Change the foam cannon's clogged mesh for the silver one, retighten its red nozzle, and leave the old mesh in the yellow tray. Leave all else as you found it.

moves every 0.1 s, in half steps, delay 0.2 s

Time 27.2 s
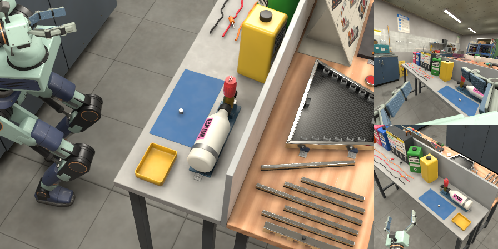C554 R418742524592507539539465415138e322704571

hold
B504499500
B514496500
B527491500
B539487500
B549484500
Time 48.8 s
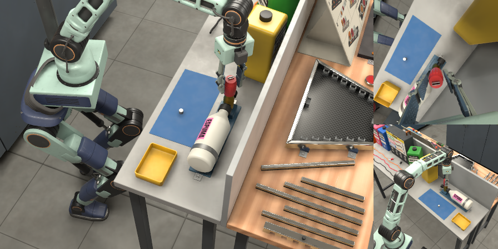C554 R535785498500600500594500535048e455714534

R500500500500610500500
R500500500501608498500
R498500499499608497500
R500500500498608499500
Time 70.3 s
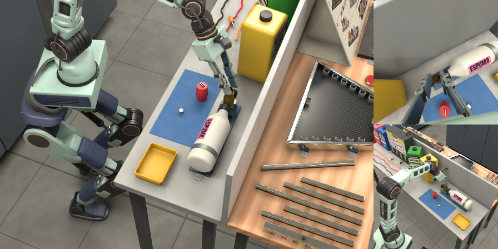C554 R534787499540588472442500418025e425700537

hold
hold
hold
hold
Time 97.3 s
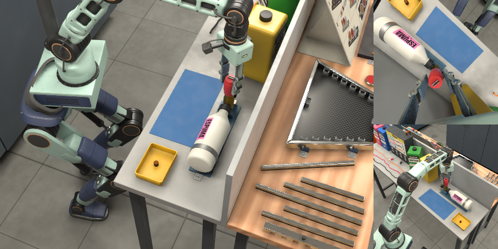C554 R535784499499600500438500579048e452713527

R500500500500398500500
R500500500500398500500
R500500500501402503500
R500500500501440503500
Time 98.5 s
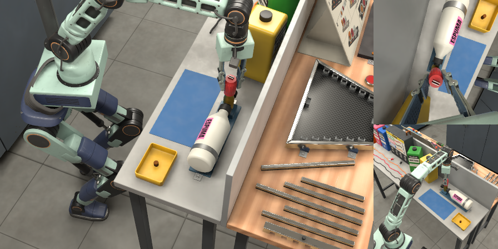C554 R535783499500600500401500487037e451714522

R498502499499604497500
R498502499499606497500
R498502499497608497500
R498500499497606497500
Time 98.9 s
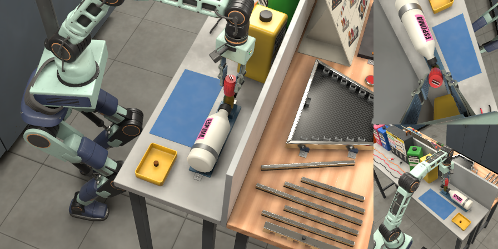C554 R535784499499600501419499559037e452714525

R496500499496606499500
R496500499494606498500
R496500499494606498500
R496500500494608500500
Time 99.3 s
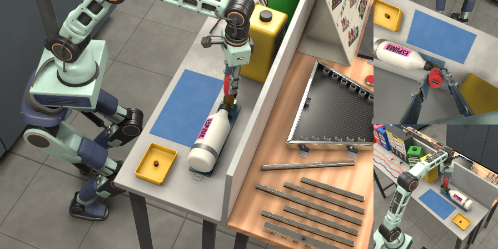C554 R535784498499600502486498599037e453714528

R497500501494608500500
R497500501493604502500
R497500501495604502500
R497500501495606502500
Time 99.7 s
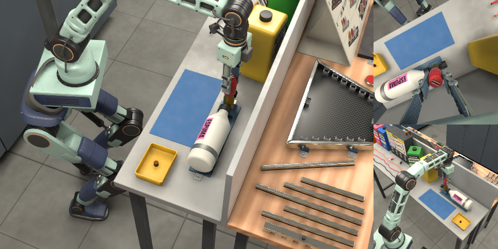C554 R535784498501600502555498584037e453713531

R497500501495604502500
R497500501497606503500
R497500501499604504500
R497500501499604502500
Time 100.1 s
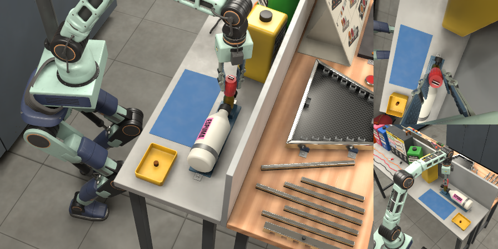C554 R535784498501600501598498519037e454713535

R497500501499606502500
R500500500499606502500
R500500500499604502500
R500500500498606499500
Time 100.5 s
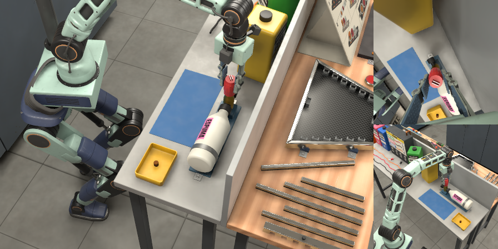C554 R535784498501600500576500435037e456714538

R500500500498604499500
R500500500498606499500
R500500500498596499500
R500500500498562499500
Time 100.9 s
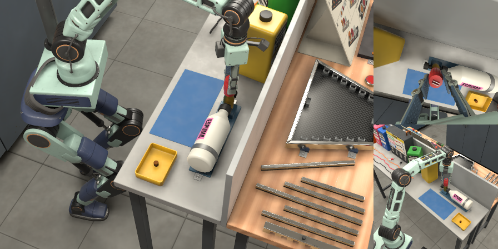C554 R535784498500600501506501400037e458715541

hold
hold
hold
R500500500498494499511
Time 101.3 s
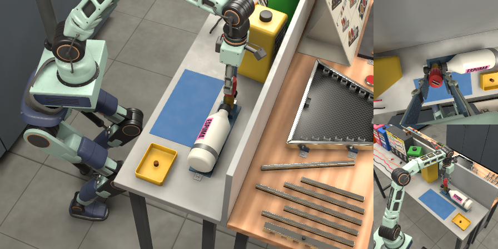C554 R535784498500600501469501405037e460716543

R500500500498482499500
R500500500497448501500
R498500499499416502500
R500500500502404501500
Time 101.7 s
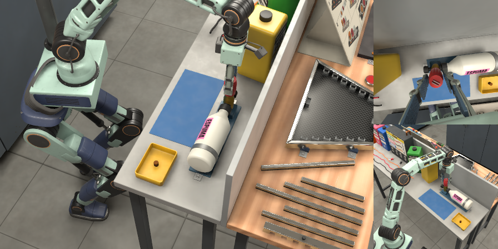C554 R535784498500600500480500402048e459716543

R500500500502398501500
R500500500500400500500
R500500500499398502500
R500500500501398503500
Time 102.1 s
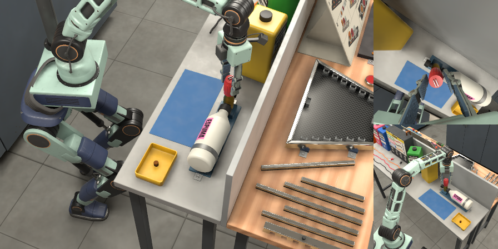C554 R535784498500600500552500414048e458715540

R500500500501400503500
R500498500502400501500
R500498500502400501500
R501500498502398501500
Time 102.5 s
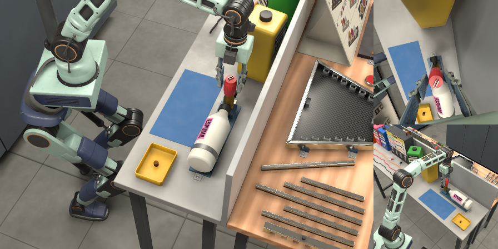C554 R535784498500600500597500475048e456714537

R500502500501400503500
R500500500501398503500
R500500500502400501500
R500500500502400501500
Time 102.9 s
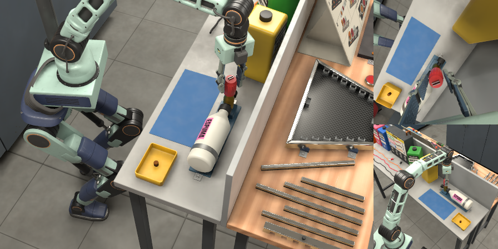C554 R535784498500600500586500550048e455714534

R500500500501398503500
R500500500499400502500
R500500500502400501500
R500500500502400501500
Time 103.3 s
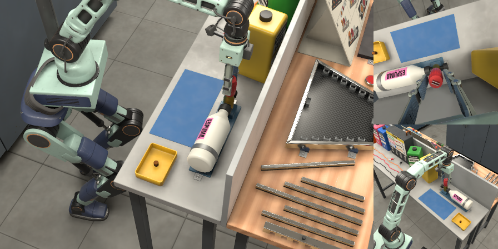C554 R535784498499600500536500593048e453714531

R500500500502398501500
R500500500499400502500
R500500500499400502500
R500500500502398501500
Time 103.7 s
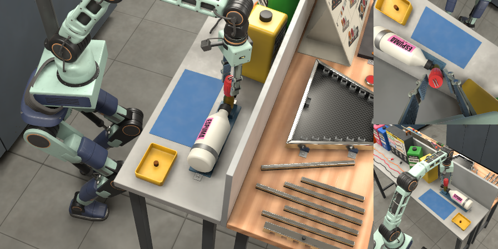C554 R535784498500600500452500588048e452713528

R498500499502398501500
R500500500501400503500
R501500503501406503500
R500502500502444501500
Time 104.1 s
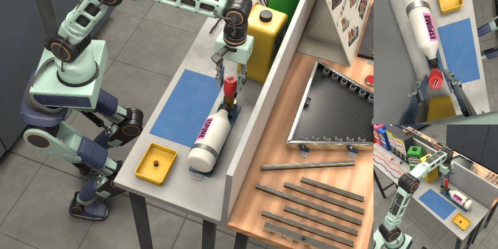C554 R535784498500600500404500529048e451713525

R498500499500480500500
hold
R502500501
R500500500500502500460
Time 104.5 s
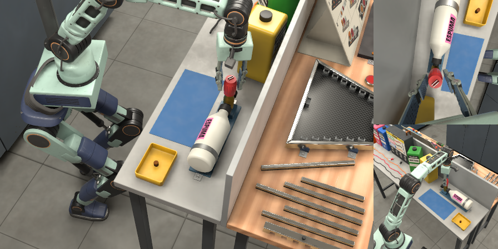C554 R535784499499600500400499493048e451714523

R500500500500508500460
R500500500500518500460
R500500500498550499460
R498500499498584499490
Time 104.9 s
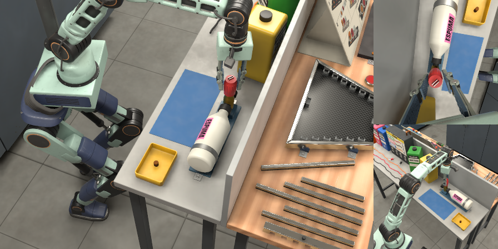C554 R535784499500600500400500498038e451714523

R498500499499598497490
R498500499499602497490
R498500499499602497500
R498500499499602497500
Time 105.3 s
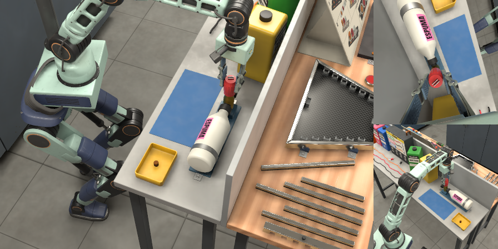C554 R535784499499600500417499556036e451714525

R498500499497602497500
R498500499496600499500
R498500499496602499500
R498500499494602498500
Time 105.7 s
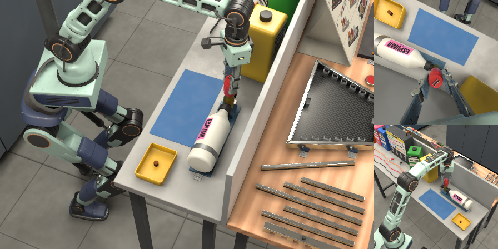C554 R535784498499600502480498598036e453714528

R498500499494602500500
R498500499496602500500
R498500499496602500500
R498500499495602502500
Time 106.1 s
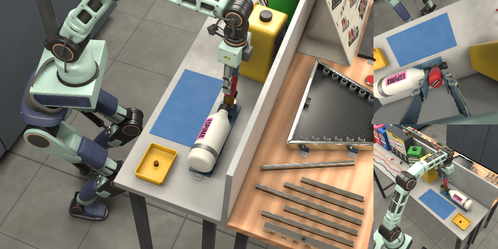C554 R535784498500600502555498584036e454714531

R498500499495602502500
R498500499495600502500
R498500499497602503500
R498500499497602503500
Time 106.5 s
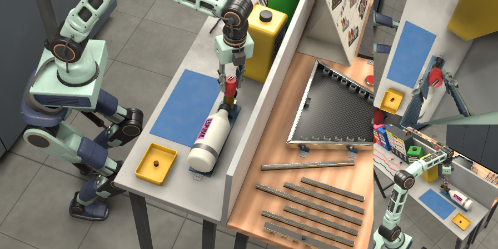C554 R535784498501600502595499531036e454714534

R500500500497602501500
R500500500497602501500
R500500500497602501500
R498500499497602501500
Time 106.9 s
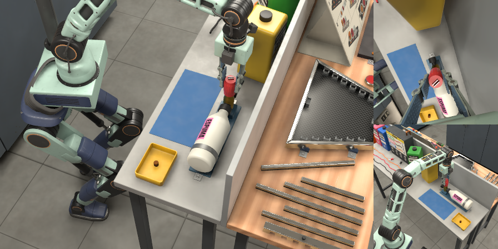C554 R535785498501600501585500447036e456714537

R498500499498602499500
R498500499498602499500
R500500500498602499500
R500500500498594499500
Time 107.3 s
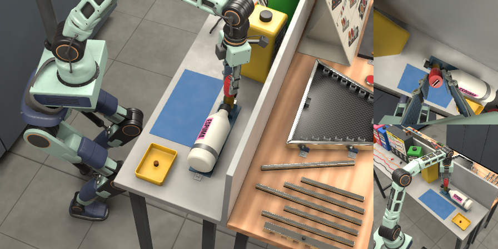C554 R535785498500600501524501403036e458715540

R500500500496556499500
R498500499496522499500
hold
R500500500497500501500
